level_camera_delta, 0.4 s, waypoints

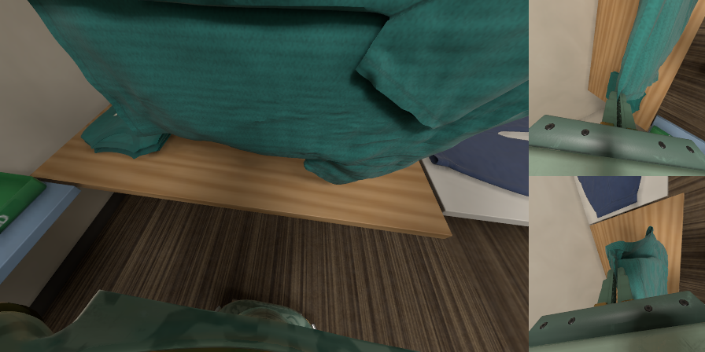R 327 -75 195, 10 78 62, -11 63 -77, 5. L -273 -75 284, 10 78 62, -12 62 -77, 4. Base. Head 9 54. Camera 448, 0 81 58, 100 0 0

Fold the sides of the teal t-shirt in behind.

R498481485503500499499 L498482486504499499499 B500500500
